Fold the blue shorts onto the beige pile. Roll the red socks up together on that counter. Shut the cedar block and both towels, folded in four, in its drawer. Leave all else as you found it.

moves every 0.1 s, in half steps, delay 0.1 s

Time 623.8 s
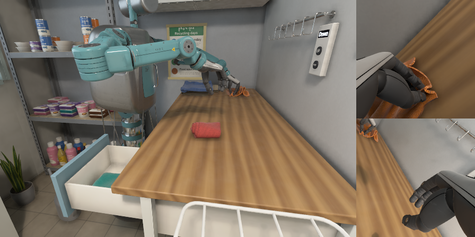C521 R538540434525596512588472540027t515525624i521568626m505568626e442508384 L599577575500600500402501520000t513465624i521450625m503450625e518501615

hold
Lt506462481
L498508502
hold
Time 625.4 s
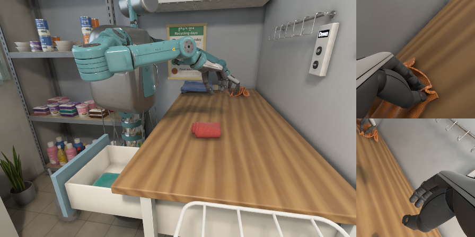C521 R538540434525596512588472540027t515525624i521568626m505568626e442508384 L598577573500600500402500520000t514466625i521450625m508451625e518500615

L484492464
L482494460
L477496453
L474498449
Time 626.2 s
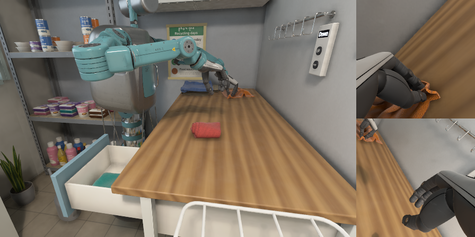C521 R538540434525596512588472540027t515525624i521568626m505568626e442508384 L588575553500600501402500520000t514466625i521450625m508451625e521499609

L464502429500502500500e514504469
L466500430e514504465
L465500432500502500500e512504465
L465500434e512506461
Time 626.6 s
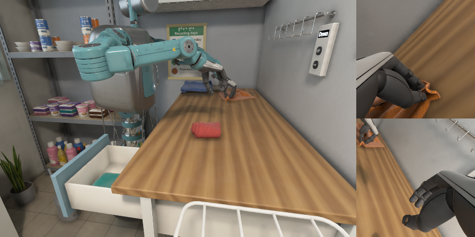C521 R538540434525596512588472540027t515525624i521568626m505568626e442508384 L581575538500600501402500521000t514466625i521450625m508451625e524500602

L469500434500502502500e513506459
L469502434500502502500e513506453
L469502432e512506451
L468500430e510506449
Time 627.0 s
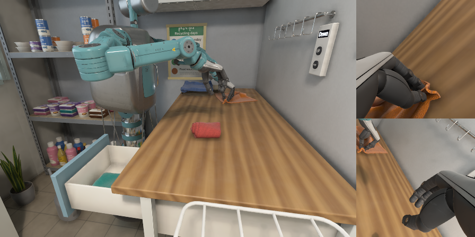C521 R538540434525596512588473540027t515525624i521568626m505568626e442508384 L574576524499600501403499523000t514466625i521450625m508451625e527501593

L468500430500502500500e508508447
L470500430e506506444
L471500432e502506444
L471500432e500508444
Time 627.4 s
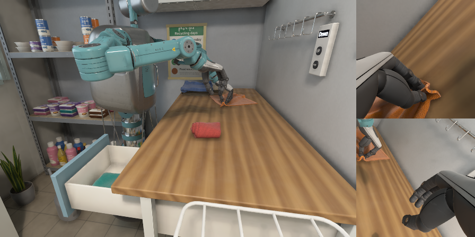C521 R538540434525596511588472540027t515525624i521568626m505568626e442508384 L568576509499600501403499523000t514466625i521450625m508451625e528503581

L473500437e500508446
L474502441500502500500e498508447
L478500445e495506451
L479500451e493506455
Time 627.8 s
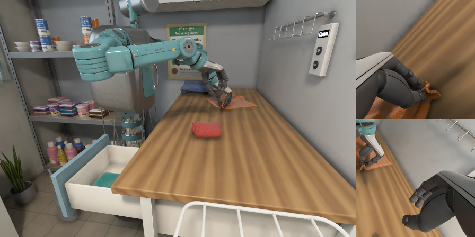C521 R538540434525596512588472540027t515525624i521568626m505568626e442508384 L562576496499600501403499524000t514466625i521450625m508451625e528504569

L483504458e494506461
L486506464
L491508473
L494506481
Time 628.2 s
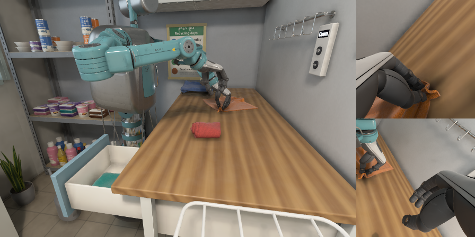C521 R538540434525596512588473540027t515525624i521568626m505568626e442508384 L559577487499600501403499524000t514466625i521450625m508451625e527506562

hold
hold
hold
Lt505466484i497521489m497509494
Lt502485494i499503497m497497498
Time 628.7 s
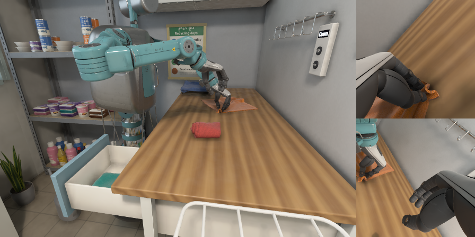C521 R538540434525596512588472540027t515525624i521568626m505568626e442508384 L558577485499600501403499524000t514466625i521450625m508451625e527506561

Lt501508499i500483500m497482500
Lt501517500i500477500m498481500
Lt501519500i500477499m498482500
Lt500513501i499481499m499487501
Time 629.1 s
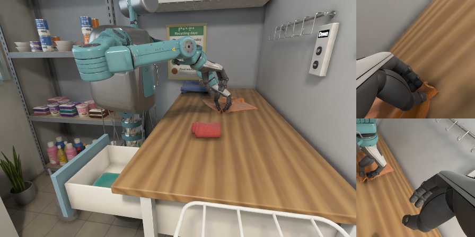C521 R538540434525596512588472540027t515525624i521568626m505568626e442508384 L558577485499600501403499524025t515474624i521434625m505434625e527507561

Lt500504500i499487498m499493500
Li499491499
Lt500499500i500496500m500499500
Li501503501
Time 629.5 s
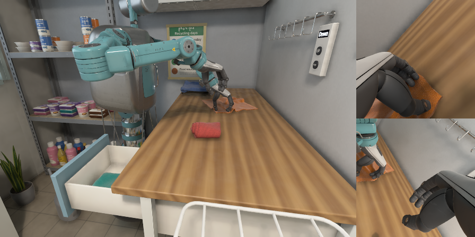C521 R538540434525596512588472540027t515525624i521568626m505568626e442508384 L558577485499600501403499524045t515482624i520418624m504425625e527507561

Lt500493499i501504501m500501500
Lt501484497i500510500m500504499
Lt502476494i500514499m500507498
Lm500507499
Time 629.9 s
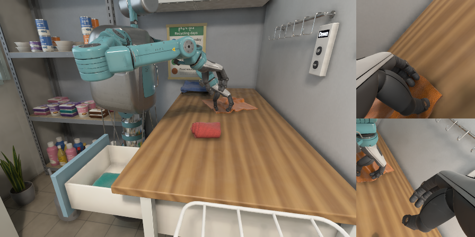C521 R538540434525596512588472540027t515525624i521568626m505568626e442508384 L558577485499600501403499524031t516472623i521424624m504428624e527507561

Lt500492499i500506500
Lt499502502
Lt499506504i500498501m500501501
Lt499506503m500501501
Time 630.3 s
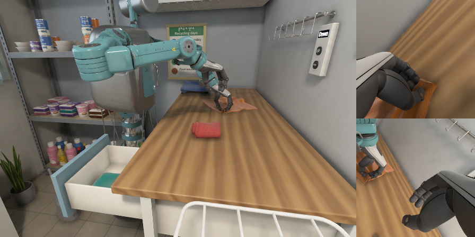C521 R538540434525596512588472540027t515525624i521568626m505568626e442508384 L558577485499600501403499524013t516461621i521433624m504433624e527507561

hold
Lt500503501m500502501
Rt500494500i500506500m499506500 L500496500
Rm499507500 L500488500i500499500
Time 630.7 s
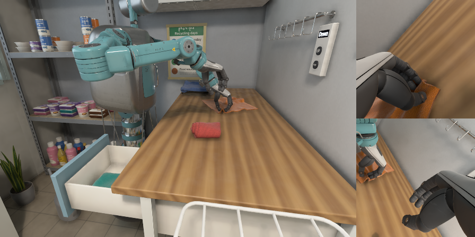C521 R538540434525596512588472540028t515525624i521568626m505568626e442508384 L558577485499600501403499524018t515466623i521431625m504434625e527506561

R502500502500502502500 L500478500498500498500t500502501
R502502502 L498468502
R504504504498502502500 L498466504t500511501i500498501m500493500
R503504506498502504500 L499470506500496500500t500513500i500495501m500490500
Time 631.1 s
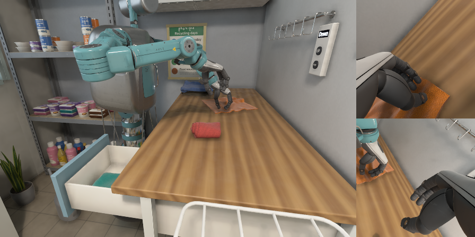C521 R538540434524596511588473539039t515520624i521574626m504575626e443509385 L558572486500600500403500524020t515468624i521431625m504435625e527503563

R504502504 L499484506
Li500497500
hold
R500500500 L500500500
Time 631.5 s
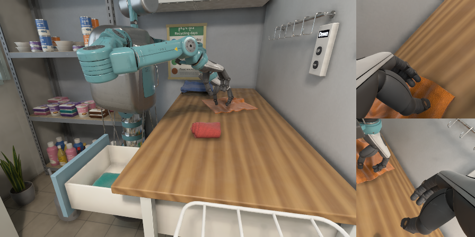C521 R539540435523597510589475538040t515519624i521574626m504575626e444509385 L558569487500600500403500523039t515480624i521426626m504426625e528502563

R503502508500500502500 L499496512500498500500
R508506519500502502500 L499488530500496500500
R515510532498502504500 L498480550500492500500
R519514544497504506500 L497476564500490500500
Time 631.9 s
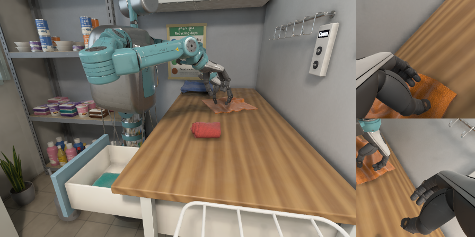C521 R540541437522597510589476538040t515519624i521574626m504575626e448512386 L558567491501600500402501521040t515481624i521426625m504425625e528501569

R523516549497504508500 L494476570500488500500
R520518551495504508500 L494478570500488502500e502478557
R520518551495504508500 L492480568500488502500
R518520550497504506500 L491484565502488500500
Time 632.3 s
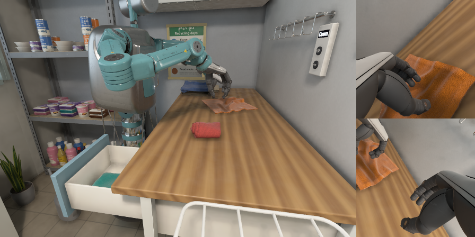C521 R544545448517598506592482536040t515519624i521574626m504575626e460517392 L556562505500600499401500512040t515481624i521426625m504425625e529497582

R518520552497504506500 L491488563502488500500
R516522552497504508500 L489492559500488502500
R514522552497504508500 L488496557500488502500
R514524552497504506500 L488500557502488500500e492494539
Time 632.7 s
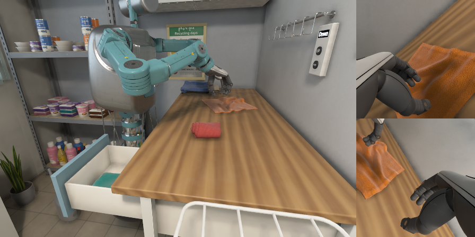C521 R548550459511599504593488533040t515519624i521574626m504575626e470522399 L554560519500600499400500503040t515481624i521426625m504425625e527496593

R514524552497504506500 L486502553502488500500e492492539
R514524554497504508500 L486502553500490500500e489494541
R514526554497504508500 L486502551500490500500
R512528554497504506500 L484504551500490500500
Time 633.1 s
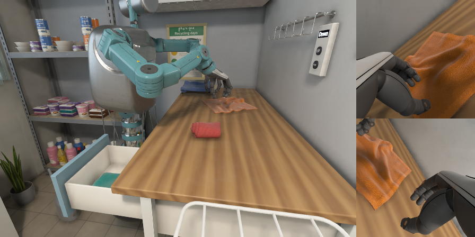C521 R550555470506600502595494531040t515519624i521574626m504575626e480526408 L551560530500600500400500495040t515481624i521426625m504425625e525495602

R512530554499504506500 L483506546500490502500
R512530552499504506500 L481510544502490502500
R511526546497504506500 L484510536502490500500
R508518535e521500531 L487508527500492500500
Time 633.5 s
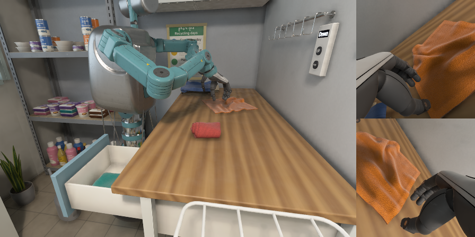C521 R553561481501600500596499528040t515519624i521574626m504575626e486530418 L547561540500600500401500487040t515481624i521426625m504425625e522497609

R504510519500500502500 L492504513
L498502504
hold
hold
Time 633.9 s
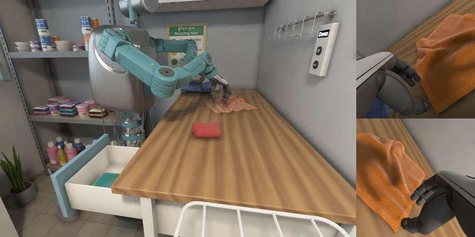C521 R553563485500600500596500527040t515519624i521574626m504575626e487529420 L546562542500600500401500485040t515481624i521426625m504425625e521497610

R504510502500502500500 L504510496500502500500
R508520505500504500500 L507522493500504500500
R509532507500506500500 L509534489502506500500
R511536509500506500500 L512538487500508500500
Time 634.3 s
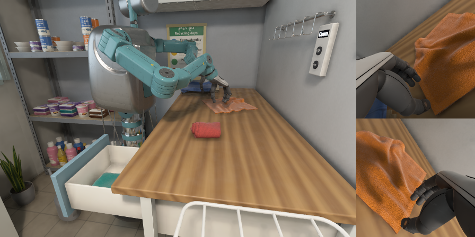C521 R554566485500600500597500525040t515519624i521574626m504575626e487531422 L547565542500600500401500487040t515481624i521426625m504425625e522499609

R509536509500506500500 L509538489500508500500
R506532505500506498500 L507534493500508498500
R502528502500504498500 L502530496e503508494
R500524500 L500524498
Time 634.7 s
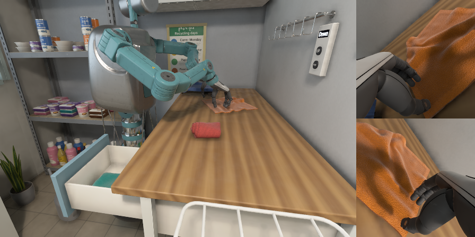C521 R556573487500600500598500521040t515519624i521574626m504575626e487534424 L549573540500600501400500493040t515481624i521426625m504425625e522503607

R502516500 L500516500
R500510500 L500510500
hold
R500502500 L500502500
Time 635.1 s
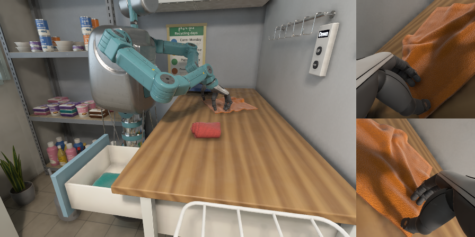C521 R556576487500600500598500521040t515519624i521574626m504575626e486535425 L549576539500600500400500493040t515481624i521426625m504425625e522504607

hold
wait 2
R500502500 L500502500
R500506500 L500506500
R500506500 L500508500
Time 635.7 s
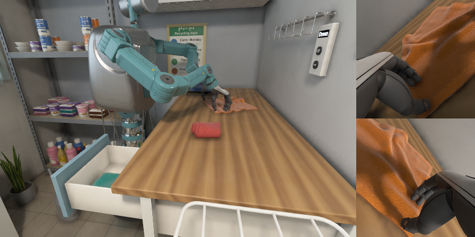C521 R556577487500600500598500521040t515519624i521574626m504575626e486536425 L549577539500600500400500493040t515481624i521426625m504425625e522504607

R500506498 L500506500
Rm501500500 L500506500
R500506500
L500506500
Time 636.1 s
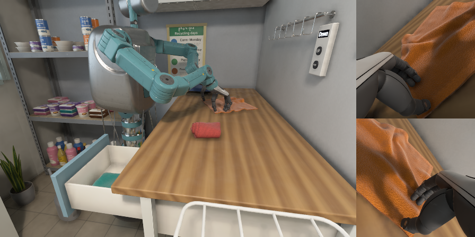C521 R556577487501600500598499521040t515519624i521574626m504574625e486536425 L549577539501600500400501493040t515481624i521426625m504426625e522504606

Ri500501500
Li500499500
hold
Rt501502500i500497500m500497500 Lt500497500i500503500m500502500
Rt500505500i500495500m500495500 Lt500495500i500505500m500505500
Ri500495500
Ri500494500m500495500 Lt500496500i500505500m500505500
R500506498t500504500i500494500m500495500 Lt500496500i500505500m500504500
Rt500504500i500494500m500495500 L498508502i500505500m500504500
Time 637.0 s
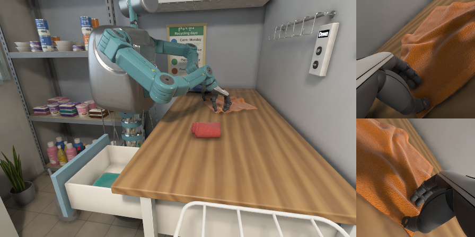C521 R556577487501600500598499521030t515523624i521569626m505569625e486536425 L549577539501600500400501493031t515477624i521431625m504431625e522504606

Rt500504500i500494500m500495500 Lt500496500i500505500m500504500
Rt500505500i500494500m500495500 L500506502t500496500i500505500m500504500
R498508498t500505500i500494500m500495500 Lt500496500i500506500m500504500
Rt500505500i500493500m500495500 Lt500495500i500506500m500504500
